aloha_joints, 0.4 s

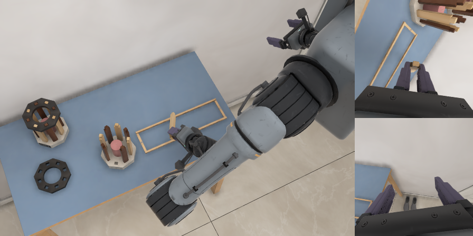R joints -49 -8 -1 129 9 -28 163, 317 -263 287, 77 -14 -62, -6 -99 15, 94. L joints 18 54 -99 103 48 -37 -22, 337 254 163, 73 -5 -68, 68 14 72, 20. Torso joints 683. Base. Camera -79 687 1493, 30 -33 -90, -70 -71 2
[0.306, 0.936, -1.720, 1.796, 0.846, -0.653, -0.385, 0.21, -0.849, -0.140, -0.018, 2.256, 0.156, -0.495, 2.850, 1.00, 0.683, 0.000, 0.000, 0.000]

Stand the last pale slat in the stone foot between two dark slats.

[0.471, 1.133, -1.817, 1.850, 0.658, -0.539, -0.742, 0.00, -0.849, -0.140, -0.018, 2.256, 0.157, -0.495, 2.849, 1.00, 0.683, 0.000, 0.000, 0.000]
